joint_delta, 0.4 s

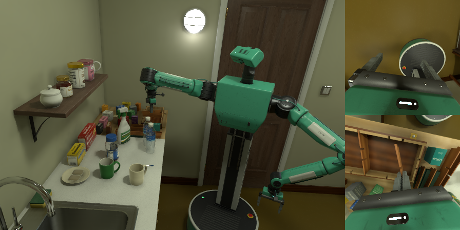R joints 113 47 97 112 84 62 68, 17 -709 1030, 0 0 -100, 70 72 0, 3. L joints 53 60 -116 119 -144 55 -98, 289 299 740, 0 0 -100, 0 -100 0, 110. Torso joints 750. Base. Camera 1565 221 1804, -83 -39 -41, -45 89 6

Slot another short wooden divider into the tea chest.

R489535528493527480669497 B500500500
